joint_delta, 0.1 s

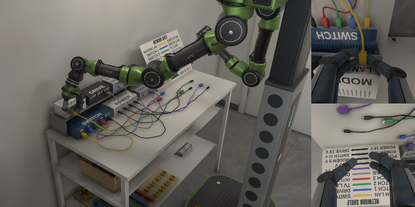R joints -3 -4 128 -42 -97 -94, 497 -276 970, 44 0 -90, -1 100 0, 25, tips 0 -21 146, 12 20 146, -12 21 147. L joints 22 45 51 -31 -77 -114, 689 516 913, 6 -8 -100, 9 99 -7, 15, tips 0 16 145, 12 -17 147, -12 -15 146. Torso joints 642. Base. Camera -381 1381 1764, 49 -71 -51, -81 -58 3

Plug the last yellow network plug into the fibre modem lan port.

R500499502500500500501t500500500i500500500m500500500 L498466592511464458506t500502500i500498500m500496500 B500500500
